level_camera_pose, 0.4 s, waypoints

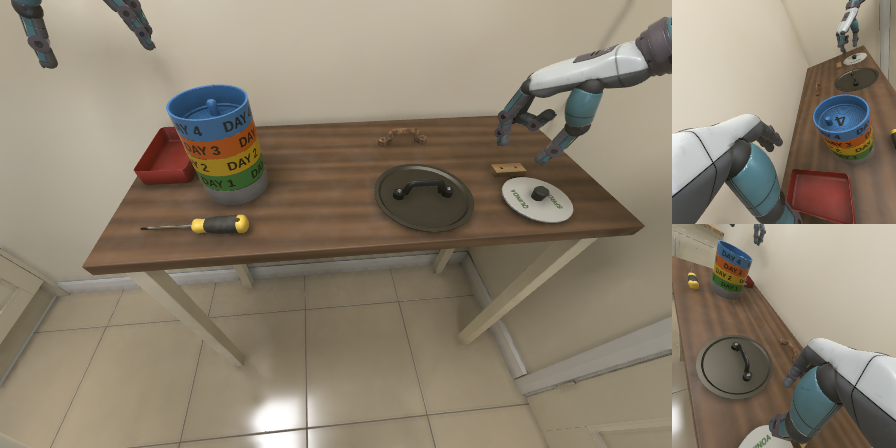R 335 271 417, -1 100 1, -66 -1 75, 30, tips 21 23 154, 22 93 155, 9 54 93. L -402 151 523, 0 100 0, -78 0 -62, 119, tips 21 16 151, 30 -131 152, 6 -133 153. Base. Camera 396, 0 76 65, 100 0 0
R584568354499600501434499575030t500500500i500500500m500500500 L399538381500600500422500438119t500500500i500500500m500500500 B500500500

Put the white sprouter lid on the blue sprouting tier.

R603582352500600501444500583031i500501500
